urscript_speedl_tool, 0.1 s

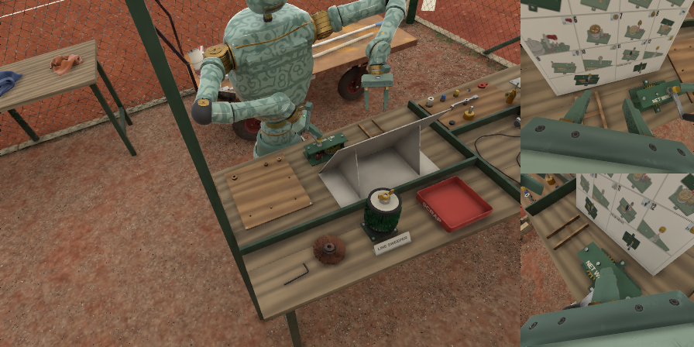R 104 916 1020, 68 72 -13, -17 -1 -98, 0. L 334 858 1082, -9 79 -60, -99 -1 14, 57. Base. Camera 1025, -11 73 67, 99 15 0

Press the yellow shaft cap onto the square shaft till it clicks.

speedl(in_tool([0.012, -0.005, -0.020, 0.01, -0.06, 0.07]), a=5) # right
rq_move(255) # right
speedl(in_tool([0.000, 0.000, 0.000, 0.00, 0.00, 0.00]), a=5) # left
rq_move(123) # left
set_base([0.000, 0.000, 0.00])
